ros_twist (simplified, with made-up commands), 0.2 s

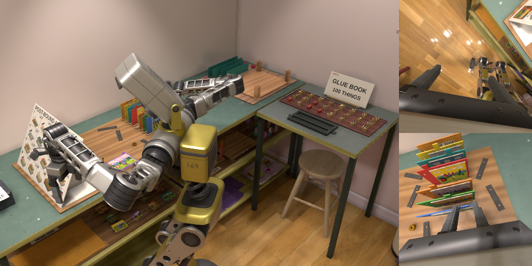R 276 -547 126, 52 -30 -80, -50 -87 0, 32. L 271 378 329, 0 0 -100, 0 -100 0, 110. Base. Camera -422 1243 1185, 23 -81 -54, -96 -27 -1

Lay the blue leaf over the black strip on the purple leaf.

right_twist: {linear: {x: 0.000, y: 0.000, z: 0.000}, angular: {x: 0.00, y: 0.00, z: 0.00}}
right_gripper: {position: 0.014}
left_twist: {linear: {x: 0.000, y: 0.000, z: 0.000}, angular: {x: 0.00, y: 0.00, z: 0.00}}
left_gripper: {position: 0.110}
cmd_vel: {linear: {x: 0.000, y: 0.000}, angular: {z: 0.00}}
